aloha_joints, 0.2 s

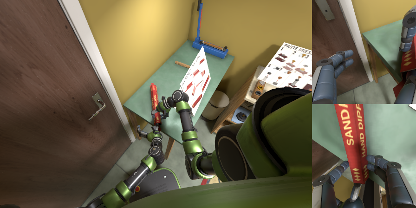R joints 12 -1 102 50 -95 101, 475 -191 860, 5 17 -98, -25 -95 -18, 41, tips 0 -44 146, 12 14 146, -12 13 147. L joints -63 -5 87 -61 -43 162, 446 -66 856, 89 34 -31, 25 -92 -30, 120, tips 0 104 126, 12 -33 147, -12 -33 147. Torso joints 668. Base. Head -20 57. Camera 94 -23 1660, 51 -19 -84, -34 -94 0
[-1.100, -0.096, 1.523, -1.061, -0.755, 2.821, 0.95, 0.000, 0.104, 0.126, 0.012, -0.033, 0.147, -0.012, -0.033, 0.147, 0.204, -0.013, 1.788, 0.879, -1.661, 1.763, 0.32, 0.000, -0.044, 0.146, 0.012, 0.014, 0.146, -0.012, 0.013, 0.147, 0.668, 0.000, 0.000, 0.000, -0.351, 0.999]

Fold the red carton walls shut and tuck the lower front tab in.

[-1.103, -0.070, 1.469, -1.035, -0.808, 2.751, 0.93, 0.000, 0.101, 0.129, 0.012, -0.033, 0.147, -0.012, -0.032, 0.147, 0.251, -0.011, 1.757, 0.953, -1.669, 1.719, 0.30, 0.000, -0.041, 0.147, 0.012, 0.013, 0.146, -0.012, 0.012, 0.147, 0.667, 0.000, 0.000, 0.000, -0.352, 0.999]
